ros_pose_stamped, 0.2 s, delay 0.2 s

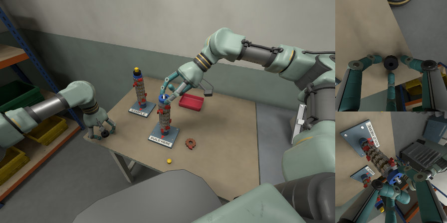R 465 -185 226, 6 70 -71, 7 71 70, 41, tips 0 28 102, 26 12 151, -26 12 151. L 572 101 21, 0 0 -100, -71 70 0, 49, tips 0 33 146, 28 -16 147, -28 -16 146. Base. Head -22 45. Camera 102 -32 550, 65 -27 -71, -38 -93 0
right_pose: {position: {x: 0.4647, y: -0.1849, z: 0.2264}, orientation: {x: 0.042, y: 0.924, z: 0.380, w: 0.016}}
right_gripper: {position: 0.0411}
right_thumb: {thumb_x: 0.0000, thumb_y: 0.0280, thumb_z: 0.1019}
right_index: {index_x: 0.0260, index_y: 0.0119, index_z: 0.1509}
right_middle: {middle_x: -0.0264, middle_y: 0.0123, middle_z: 0.1512}
left_pose: {position: {x: 0.5716, y: 0.1013, z: 0.0207}, orientation: {x: -0.385, y: 0.923, z: 0.000, w: 0.001}}
left_gripper: {position: 0.0489}
left_thumb: {thumb_x: 0.0000, thumb_y: 0.0326, thumb_z: 0.1464}
left_index: {index_x: 0.0278, index_y: -0.0163, index_z: 0.1469}
left_middle: {middle_x: -0.0284, middle_y: -0.0159, middle_z: 0.1462}
base: {forward: 0.0000, left: 0.0000, turn_left: 0.000}
head: {pan: -0.389, tilt: 0.788}

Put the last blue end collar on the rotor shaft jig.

right_pose: {position: {x: 0.4646, y: -0.1851, z: 0.2134}, orientation: {x: 0.042, y: 0.924, z: 0.379, w: 0.016}}
right_gripper: {position: 0.0267}
right_thumb: {thumb_x: 0.0000, thumb_y: 0.0279, thumb_z: 0.1013}
right_index: {index_x: 0.0163, index_y: 0.0092, index_z: 0.1487}
right_middle: {middle_x: -0.0168, middle_y: 0.0108, middle_z: 0.1492}
left_pose: {position: {x: 0.5718, y: 0.1016, z: 0.0180}, orientation: {x: -0.385, y: 0.923, z: 0.000, w: 0.002}}
left_gripper: {position: 0.0488}
left_thumb: {thumb_x: 0.0000, thumb_y: 0.0327, thumb_z: 0.1469}
left_index: {index_x: 0.0281, index_y: -0.0165, index_z: 0.1470}
left_middle: {middle_x: -0.0287, middle_y: -0.0160, middle_z: 0.1463}
base: {forward: -0.0001, left: -0.0002, turn_left: 0.001}
head: {pan: -0.386, tilt: 0.788}
